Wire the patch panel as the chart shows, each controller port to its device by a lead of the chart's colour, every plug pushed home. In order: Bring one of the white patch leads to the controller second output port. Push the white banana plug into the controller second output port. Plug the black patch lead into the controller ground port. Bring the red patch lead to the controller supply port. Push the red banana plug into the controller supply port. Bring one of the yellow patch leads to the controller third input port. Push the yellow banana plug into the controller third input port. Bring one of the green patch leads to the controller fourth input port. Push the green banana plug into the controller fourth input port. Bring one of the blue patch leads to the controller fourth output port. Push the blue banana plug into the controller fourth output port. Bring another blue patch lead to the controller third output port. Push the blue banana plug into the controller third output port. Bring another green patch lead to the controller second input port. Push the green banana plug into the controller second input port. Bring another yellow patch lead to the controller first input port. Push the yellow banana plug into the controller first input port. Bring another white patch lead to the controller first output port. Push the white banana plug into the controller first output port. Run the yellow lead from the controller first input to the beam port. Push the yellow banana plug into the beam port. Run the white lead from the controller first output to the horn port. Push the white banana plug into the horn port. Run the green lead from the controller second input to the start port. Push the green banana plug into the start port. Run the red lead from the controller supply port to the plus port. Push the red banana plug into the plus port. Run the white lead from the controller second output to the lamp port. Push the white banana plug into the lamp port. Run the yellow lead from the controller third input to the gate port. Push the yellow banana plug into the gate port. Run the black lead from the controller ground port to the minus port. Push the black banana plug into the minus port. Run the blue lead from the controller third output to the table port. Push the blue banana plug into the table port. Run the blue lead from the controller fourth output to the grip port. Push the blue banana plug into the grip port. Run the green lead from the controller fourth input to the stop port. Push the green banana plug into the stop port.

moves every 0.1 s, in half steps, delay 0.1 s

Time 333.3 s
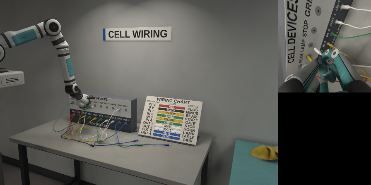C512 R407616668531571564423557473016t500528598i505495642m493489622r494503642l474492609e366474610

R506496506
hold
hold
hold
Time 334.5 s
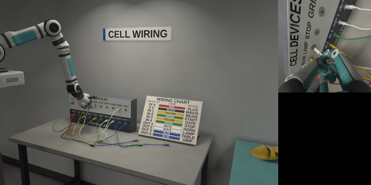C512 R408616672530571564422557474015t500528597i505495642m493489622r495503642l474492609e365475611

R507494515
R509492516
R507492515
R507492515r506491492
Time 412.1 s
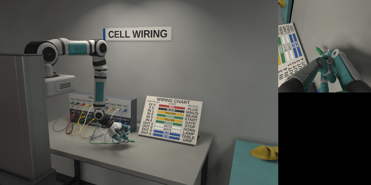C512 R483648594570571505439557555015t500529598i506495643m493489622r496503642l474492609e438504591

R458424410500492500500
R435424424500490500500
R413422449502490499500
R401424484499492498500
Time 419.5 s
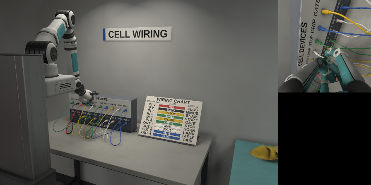C512 R413606658532572561420555477021t500528598i513496646m493489622r492511647l474492609e393464595

R418482416489524505500
R418482416490524507500
R417482414490526507500
R417484414488526508500
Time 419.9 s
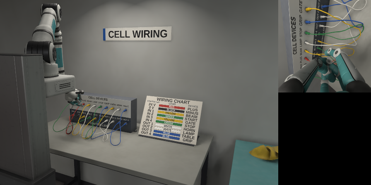C512 R395603640538578550415550487021t500528598i513496646m493489622r492511647l474492609e377455588

R415484415488526510500
R418482416490524509500
R417482414490522509500
R420484416492522509500
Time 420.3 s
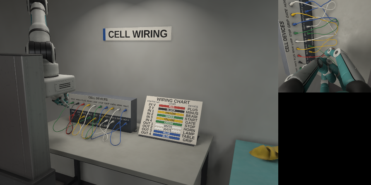C512 R377599622541583537411545500021t500528598i513496646m493489622r492511647l474492609e362449578

R425486420494518506500
R433488431495512506500
R448490445
R463492461
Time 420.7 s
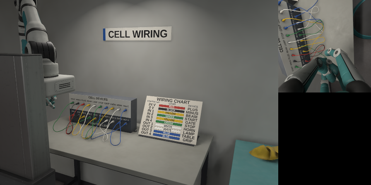C512 R360596605541586529409541509021t500528598i513496646m493489621r492511647l474492609e351444565

R481496479
hold
hold
hold
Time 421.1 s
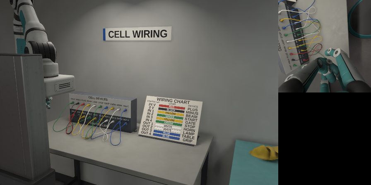C512 R357596602541586529409541509021t500529598i513496646m493489622r492511647l474492609e349443564

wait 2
Rt500497508i504499502m500501501r498503502l499500504
Rt500478533i521493507m511516517r487518507l491497521
Rt500435553i547485507m536550532r471540507l468490537
Rt500399544i563480500m548567526r461553500l452484534
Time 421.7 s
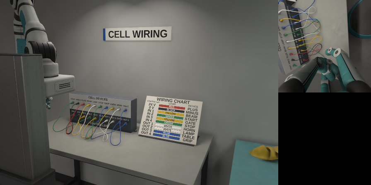C512 R357596602541586529409541508020t500525606i518494649m495492626r489515649l473491614e349443564

Rt500400522i554482494m544566510r467545494l449483518
Ri535489492m532547495r479529492
Rt500472493r490514494l483495498
Rt500491497l494498499
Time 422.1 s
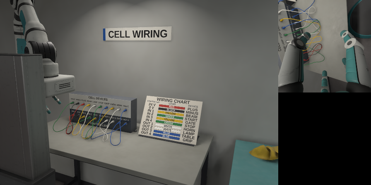C512 R357596602541586529409541509151t500416649i582474648m548565650r450569648l418473647e349443564

Ri502499499
hold
hold
hold
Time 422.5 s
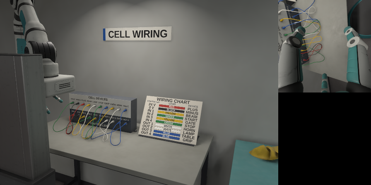C512 R357596602541586529409541509158t500410647i585472647m553572647r447573646l414472647e349443564

hold
hold
hold
hold
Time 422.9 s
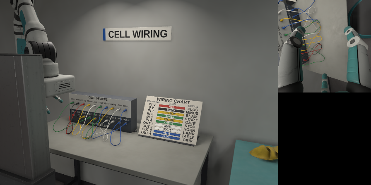C512 R357596602541586529409541509158t500410647i585472647m553572647r447573646l414472647e349443564

hold
hold
hold
hold
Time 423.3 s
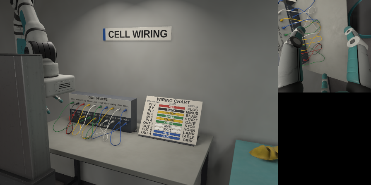C512 R357596602541586529409541509158t500410647i585472647m553572647r447573646l414472647e349443564

done
